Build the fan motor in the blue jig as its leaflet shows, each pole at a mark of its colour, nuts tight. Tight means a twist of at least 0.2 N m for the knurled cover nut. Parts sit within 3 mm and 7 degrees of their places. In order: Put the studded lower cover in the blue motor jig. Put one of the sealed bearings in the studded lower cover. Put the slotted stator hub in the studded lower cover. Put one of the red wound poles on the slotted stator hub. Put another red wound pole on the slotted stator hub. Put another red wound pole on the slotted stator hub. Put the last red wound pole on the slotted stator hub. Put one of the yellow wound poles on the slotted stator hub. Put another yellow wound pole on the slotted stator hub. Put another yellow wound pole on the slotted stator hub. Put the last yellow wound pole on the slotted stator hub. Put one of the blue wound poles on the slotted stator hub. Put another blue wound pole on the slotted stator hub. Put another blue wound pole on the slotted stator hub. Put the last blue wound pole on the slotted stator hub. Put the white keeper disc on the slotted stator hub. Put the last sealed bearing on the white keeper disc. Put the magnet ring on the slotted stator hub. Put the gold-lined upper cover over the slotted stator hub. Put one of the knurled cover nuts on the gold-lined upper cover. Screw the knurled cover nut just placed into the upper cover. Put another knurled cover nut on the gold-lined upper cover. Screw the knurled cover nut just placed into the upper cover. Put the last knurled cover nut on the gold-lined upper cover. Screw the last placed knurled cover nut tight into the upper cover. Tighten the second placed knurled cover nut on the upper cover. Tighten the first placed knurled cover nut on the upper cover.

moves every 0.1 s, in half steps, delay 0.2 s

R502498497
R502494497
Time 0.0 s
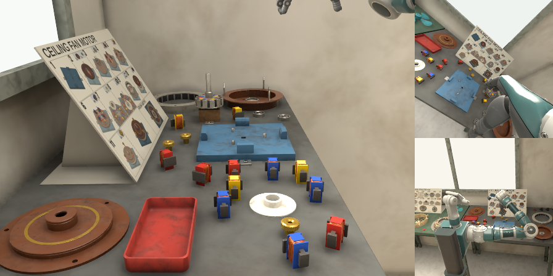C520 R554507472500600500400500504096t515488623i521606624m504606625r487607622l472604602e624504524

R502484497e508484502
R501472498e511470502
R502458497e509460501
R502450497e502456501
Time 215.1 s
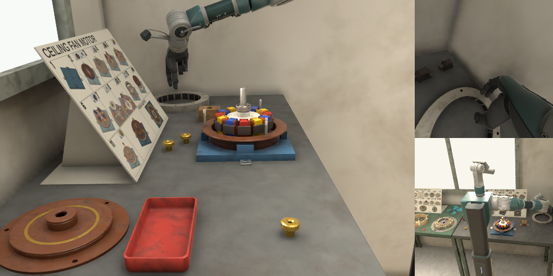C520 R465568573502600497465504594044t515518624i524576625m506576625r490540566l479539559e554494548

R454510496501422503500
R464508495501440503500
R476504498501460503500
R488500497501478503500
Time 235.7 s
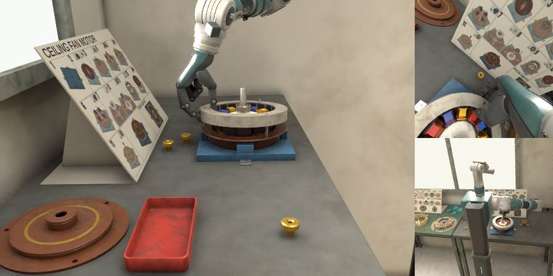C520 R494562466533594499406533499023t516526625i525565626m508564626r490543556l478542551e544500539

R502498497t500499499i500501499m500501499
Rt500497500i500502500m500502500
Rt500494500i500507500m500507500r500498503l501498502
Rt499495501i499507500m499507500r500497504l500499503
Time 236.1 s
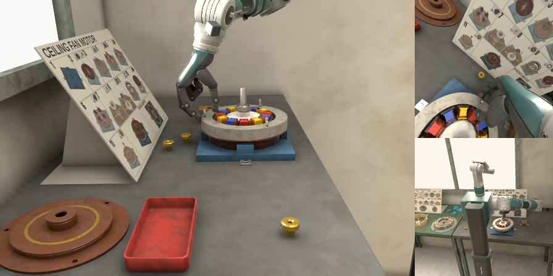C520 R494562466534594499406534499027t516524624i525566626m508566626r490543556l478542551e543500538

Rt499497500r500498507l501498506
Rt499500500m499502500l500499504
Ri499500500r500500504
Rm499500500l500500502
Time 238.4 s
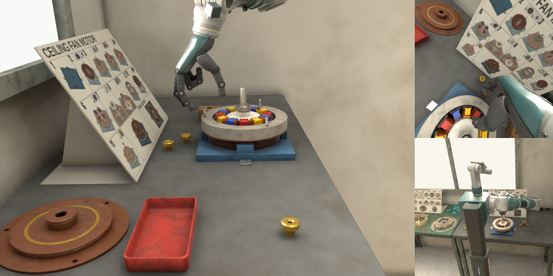C520 R495553456535594499406535499060t515509624i524584626m506584626r490540566l479539560e543497526

B487564500
B487566500
B487567501
B487565501
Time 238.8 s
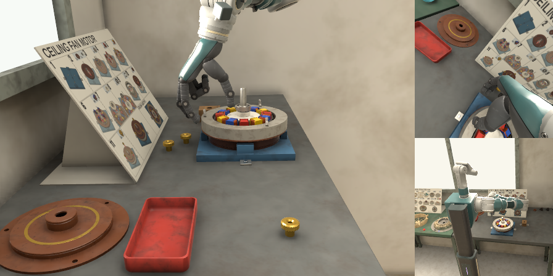C520 R499553430535594499406535498060t515509624i524584626m506584626r490540566l479539560e547496500

B488561501
B489555500
B490547500
B492538500
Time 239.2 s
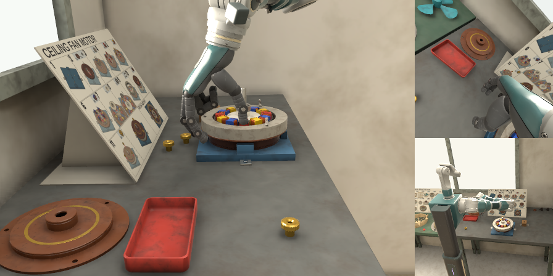C520 R502553405535594499406535498060t515509624i524584626m506584626r490540566l479539560e550496479

B494528500
B497517500
hold
hold
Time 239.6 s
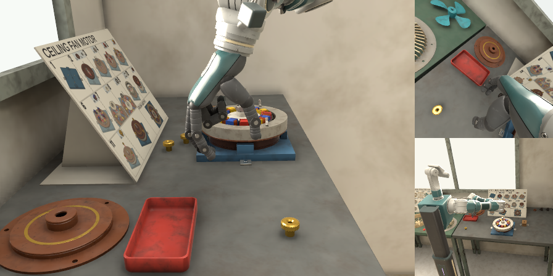C520 R504553387535594499406535498060t515509624i524584626m506584626r490540566l479539560e553496460

hold
hold
hold
hold
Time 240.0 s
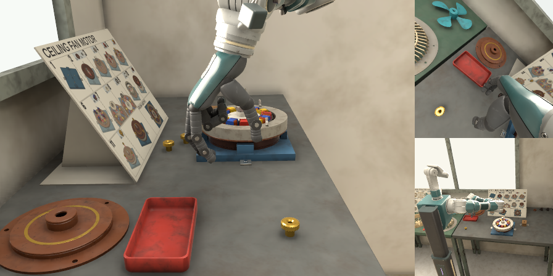C520 R504553388535594499406535498060t515509624i524584626m506584626r490540566l479539560e553496461

hold
hold
hold
R489488496501502503500
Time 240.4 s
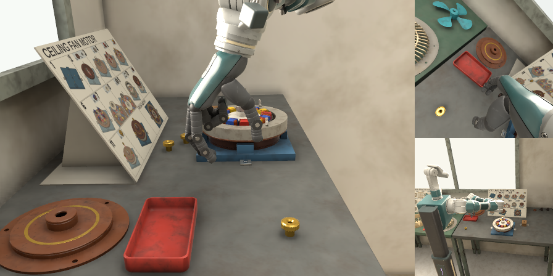C520 R504553387535594499406535498060t515509624i524584626m506584626r490540566l479539560e552496460

R472478493500504504500
R444490489499508509500
R423510486502510513500
R402528483503514515500
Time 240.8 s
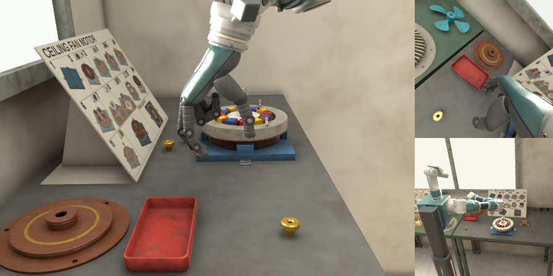C520 R498551386532595498405532501060t515509624i524584626m506584626r490540566l479539560e550496458

R388536482503516518500
R385540480502516520500
R385538480504516521500
R384538482504516521500
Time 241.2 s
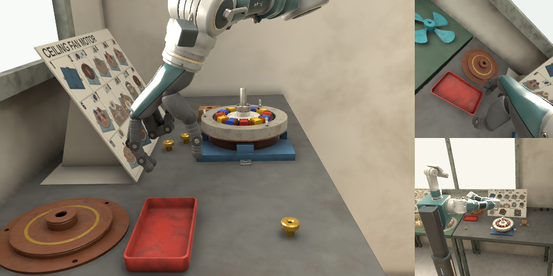C520 R475558383521598497403521512060t515509624i524584626m506584626r490540566l479539560e541499447

R384538482504516521500
R389538480505516519500
R400534482505516519500
R423524486504512516500
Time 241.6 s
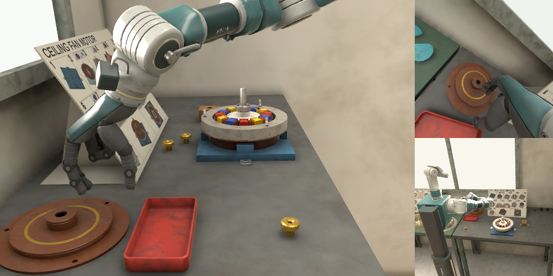C520 R453565380509600497403510522060t515509624i524584626m506584626r490540566l479539560e535502434

R449516492503508511500
R477506496
hold
R501498498
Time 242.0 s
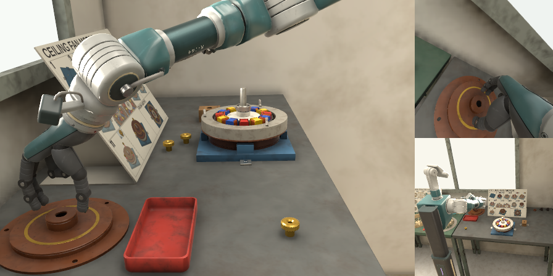C520 R438570377501600500404501529060t515509624i524584626m506584626r490540566l479539560e529503417

hold
hold
R504512498502500501500t500503500i500498500m500497500
R504524498t500506500i500496500m500495500
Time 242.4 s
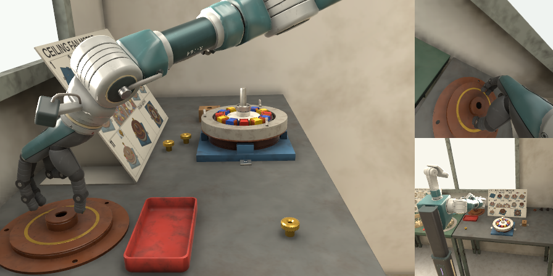C520 R438570377500600500404501530060t515509624i524584626m506584626r490540566l479539560e529503417

R504528498m500495500
R503522499t500505500i500496499m500494499
R504514498t500504500i500495499m500494499
Rt500504500i500495500m500495500e496492495
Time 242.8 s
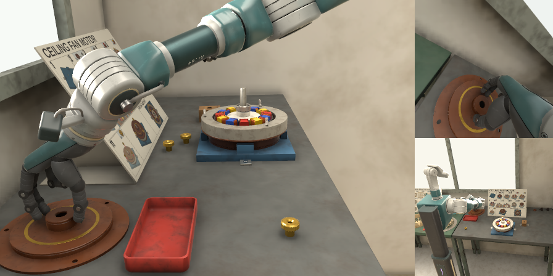C520 R438575377500600500404500529049t515515624i523580626m506578626r490540566l479539560e529505414

Rt500504500i500496500m500499500
Rt500504500i500496500m500501500
R503498499t500499500i500495500e498492496
hold
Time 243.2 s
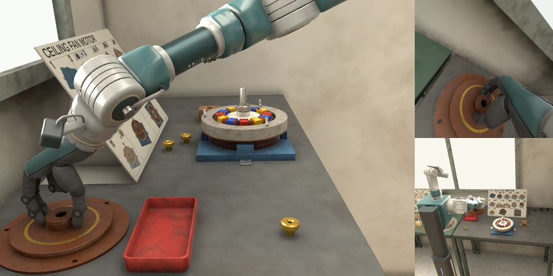C520 R438576377500600500404500529042t515518624i523575625m506576625r490540566l479539560e529504414

Rt500505500i500499500m500497500
Rt501517497i499494499m500492498r500500498l500501498
Rt502527493i499489497m500488496r500500497l500500497
Rt502528492i499487497m500487496l501500497
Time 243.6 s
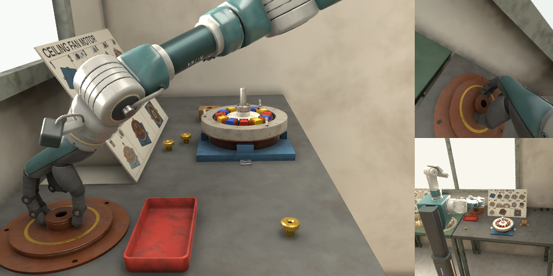C520 R438576377500600500404500529040t515519624i524573625m506575625r490540566l479539559e529502414

Rt502528492i498485497m499485496r500500497l501500497
Rr500500497
Rl500500498
R503498499500502500500t503528492r500500497l500500498
hold
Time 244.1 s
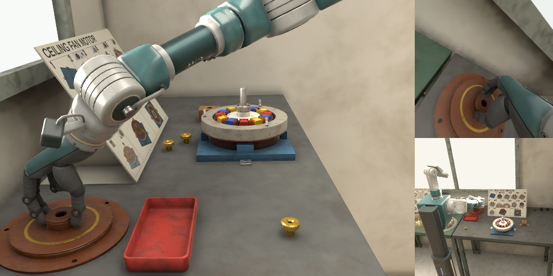C520 R438576377500600500404500529037t515521624i523572625m506574625r490540561l479539555e529503414

Rr500500497l500501498
hold
R504494498
R504490498r499501499l500501499
R501484498
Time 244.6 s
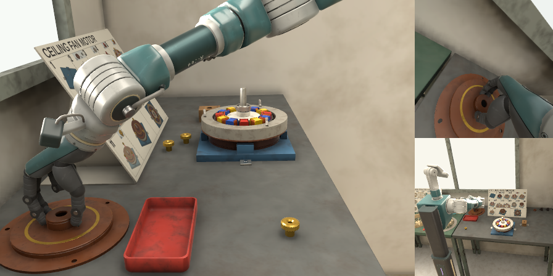C520 R438576377500600500405500530037t515521624i523572625m505574625r491540558l479540552e529502415

R501476498
R502470497i499486496r500501499l500501499
R504466498
R503468499
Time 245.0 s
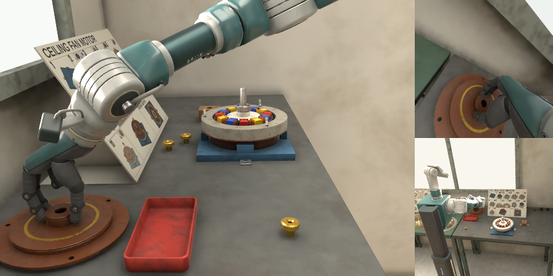C520 R438574377500600500405500530037t516521624i523572625m505574625r490541557l478541552e528501416

R503476499t501529492r500502499
R502486497500498500500
hold
hold
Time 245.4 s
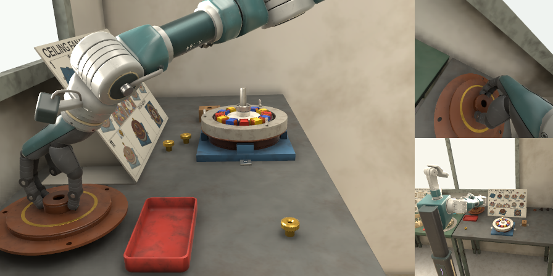C520 R438569377500600500405500530037t516521624i524571625m505574625r490542556l478542551e528499418

hold
R507482504
R515466511
R520446521
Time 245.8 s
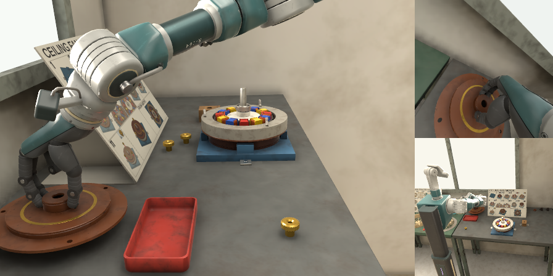C520 R438568377500600500404500529037t515521624i524571625m505574625r490543556l478542551e528499419

R525434524
R528422528
R530418529
R530418529
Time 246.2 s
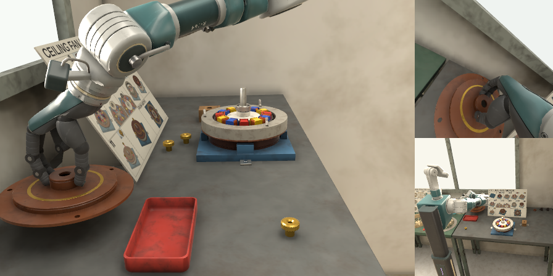C520 R442557382500600500404500529037t515521624i524571625m505574625r490543556l478542551e529493430

R530420529
R531430530
R533444531
R541458542
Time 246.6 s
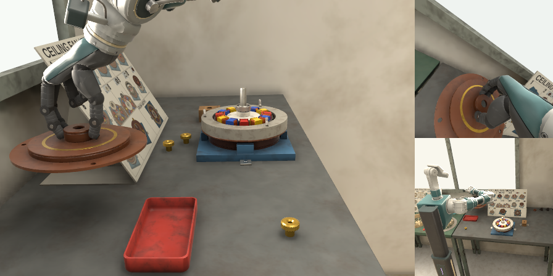C520 R448541388499600500404499529037t515521624i524571625m505574625r490543556l478542551e533486441

R551468552
R559478562e550498566
R563488564
R562498565
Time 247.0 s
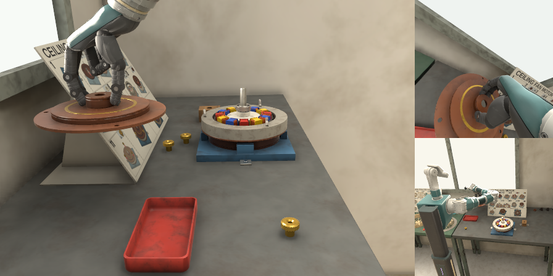C520 R457533398500600500404500529037t515521624i524571625m505574625r490543556l478542551e541483454

R562500565
R561502563
R563502564
R562502565501502498500
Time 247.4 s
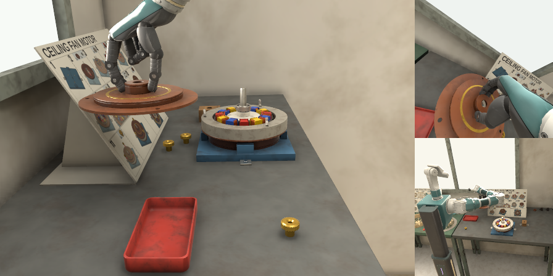C520 R470533413499600500404499529037t515521624i524571625m505574625r490543556l478542551e554482467

R562502565
R563504564
R563502564
R562502565
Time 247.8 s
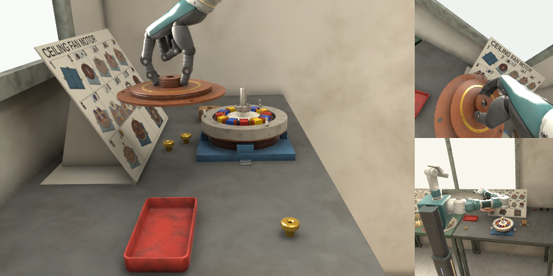C520 R482534427500600500405500530037t515521624i524571625m505574625r490543556l478542551e570480476

R562502565
R562502565
R562502565
R562502565
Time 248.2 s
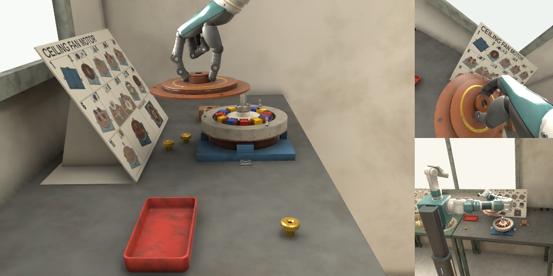C520 R495535441500600500405500530037t515521624i524571625m505574625r490543556l478542551e588475483

R563502564
R559502562
R555502557
R546506545
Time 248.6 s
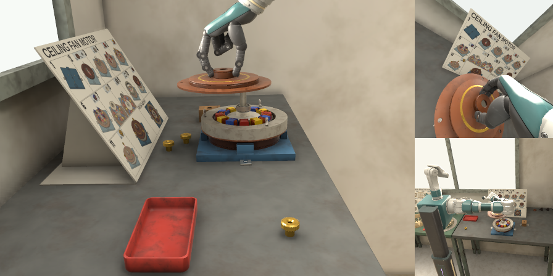C520 R508537455500600501405500530037t515521624i524571625m505574625r490543556l478542551e605468485

R533510531
R516510516
R504506505
R501502498
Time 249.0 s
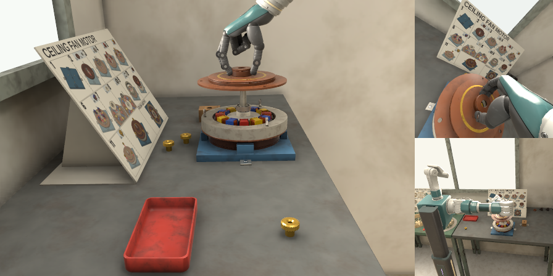C520 R516538463500600501405500530037t515521624i524571625m505574625r490543556l478542551e613465484

R502500497
hold
hold
R502504497502498501500
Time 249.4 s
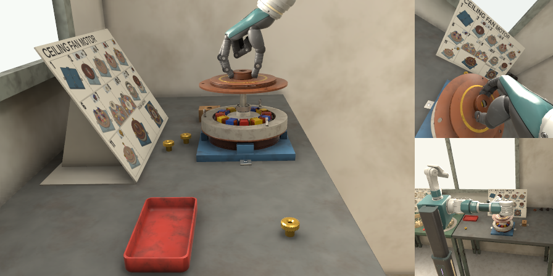C520 R516540464500600501405500530037t515521624i524571625m505574625r490543556l478542551e613464484

R503514495
R505524496503498499500
R504528498
R501530498
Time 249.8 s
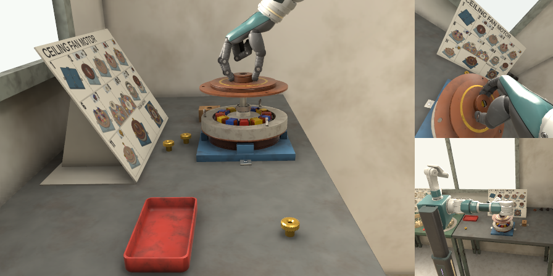C520 R516542464500600501404500529037t515521624i524571625m505574625r490543556l478542551e613465484

R502530497
R502528497
R504522498
R504516498
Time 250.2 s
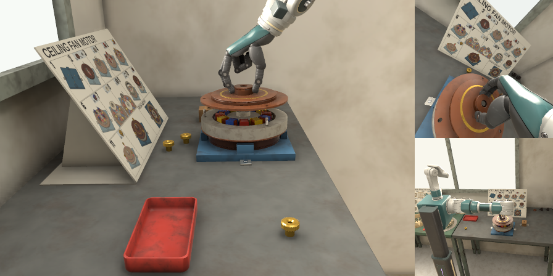C520 R516550464500600502404500529037t515521624i524571625m505574625r490543556l478542551e610467484

R502508497
R502502497
hold
hold
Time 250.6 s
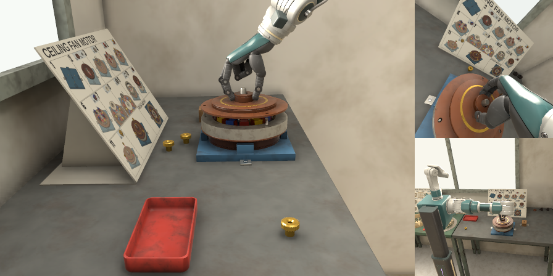C520 R516553464500600502404500529037t515521624i524571625m505574625r490543556l478542551e609467485

hold
R501500498500498500500
R501502498
R501504498
R501504498502500501500
